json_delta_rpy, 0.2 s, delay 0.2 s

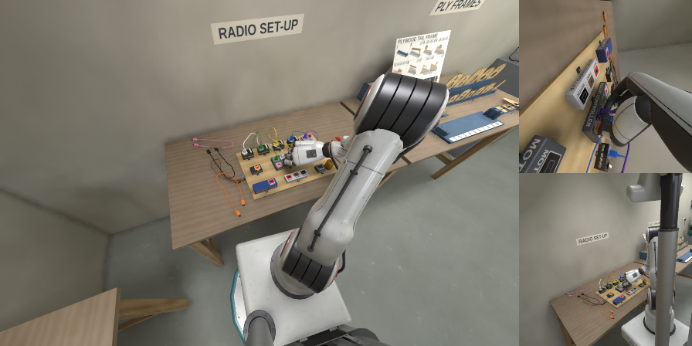R 536 -165 39, 69 11 -71, -8 99 8, 0, tips 24 54 154, 26 82 155, 9 63 89, -15 61 79, -31 59 72. Base. Camera 12 137 715, 57 -14 -81, -25 -97 0

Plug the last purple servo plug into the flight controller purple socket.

{"arm": {"thumb": {"thumb_x": 0.0, "thumb_y": -6.3, "thumb_z": 3.1}, "index": {"index_x": -0.3, "index_y": 6.1, "index_z": 3.4}}}
